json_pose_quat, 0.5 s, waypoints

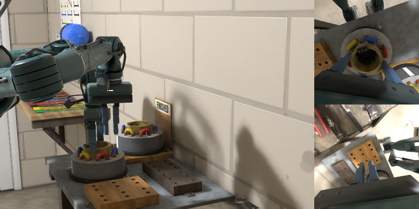R 352 -309 1063, 0 0 -100, -97 25 0, 13. L 388 -39 951, 0 1 -100, 49 87 1, 88. Base. Camera -1 -1438 1367, 39 90 -20, 92 -40 -2
{"right": {"position": [0.352, -0.309, 1.063], "rotation": [0.001, -0.612, 0.791, 0.002], "gripper": 0.013}, "left": {"position": [0.388, -0.039, 0.951], "rotation": [0.000, -0.255, -0.967, -0.003], "gripper": 0.088}, "base": [0.000, 0.000, 0.000]}

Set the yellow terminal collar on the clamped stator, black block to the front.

{"left": {"position": [0.388, -0.039, 0.947], "rotation": [0.001, -0.255, -0.967, -0.001], "gripper": 0.098}}
